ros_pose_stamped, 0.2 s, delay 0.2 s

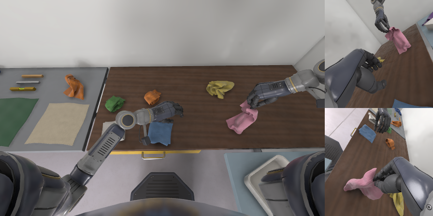R 421 -403 981, 0 0 -100, 20 98 0, 0, tips 14 44 124, 22 51 126, 2 50 125, -12 47 122, -27 49 109. L 396 -65 921, 21 -52 -83, -31 77 -56, 36, tips 15 -22 124, 21 -72 125, 4 -72 125, -12 -73 122, -28 -74 109. Base. Head 0 57. Camera 102 -2 1469, 54 0 -84, 0 -100 0
right_pose: {position: {x: 0.4215, y: -0.4030, z: 0.9812}, orientation: {x: -0.098, y: -0.995, z: -0.002, w: 0.001}}
right_gripper: {position: 0.0000}
right_thumb: {thumb_x: 0.0135, thumb_y: 0.0436, thumb_z: 0.1236}
right_index: {index_x: 0.0220, index_y: 0.0513, index_z: 0.1260}
right_middle: {middle_x: 0.0016, middle_y: 0.0498, middle_z: 0.1248}
right_ring: {ring_x: -0.0123, ring_y: 0.0469, ring_z: 0.1220}
right_little: {little_x: -0.0271, little_y: 0.0485, little_z: 0.1093}
left_pose: {position: {x: 0.3963, y: -0.0650, z: 0.9213}, orientation: {x: -0.184, y: 0.938, z: -0.288, w: 0.054}}
left_gripper: {position: 0.0356}
left_thumb: {thumb_x: 0.0145, thumb_y: -0.0216, thumb_z: 0.1242}
left_index: {index_x: 0.0207, index_y: -0.0723, index_z: 0.1254}
left_middle: {middle_x: 0.0043, middle_y: -0.0723, middle_z: 0.1252}
left_ring: {ring_x: -0.0124, ring_y: -0.0725, ring_z: 0.1218}
left_little: {little_x: -0.0279, little_y: -0.0745, little_z: 0.1092}
base: {forward: 0.0000, left: 0.0000, turn_left: 0.000}
head: {pan: -0.001, tilt: 1.001}

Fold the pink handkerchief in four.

right_pose: {position: {x: 0.4204, y: -0.4320, z: 0.9603}, orientation: {x: -0.083, y: -0.997, z: 0.000, w: 0.002}}
right_thumb: {thumb_x: 0.0211, thumb_y: 0.0804, thumb_z: 0.1014}
right_index: {index_x: 0.0186, index_y: 0.0260, index_z: 0.1132}
right_middle: {middle_x: 0.0048, middle_y: 0.0394, middle_z: 0.1189}
right_ring: {ring_x: -0.0123, ring_y: 0.0470, ring_z: 0.1220}
right_little: {little_x: -0.0270, little_y: 0.0485, little_z: 0.1093}
left_pose: {position: {x: 0.3962, y: -0.0648, z: 0.9212}, orientation: {x: -0.184, y: 0.938, z: -0.288, w: 0.054}}
left_thumb: {thumb_x: 0.0147, thumb_y: -0.0216, thumb_z: 0.1242}
left_index: {index_x: 0.0206, index_y: -0.0723, index_z: 0.1254}
left_ring: {ring_x: -0.0124, ring_y: -0.0726, ring_z: 0.1218}
left_little: {little_x: -0.0278, little_y: -0.0747, little_z: 0.1092}
base: {forward: 0.0001, left: 0.0001, turn_left: 0.000}
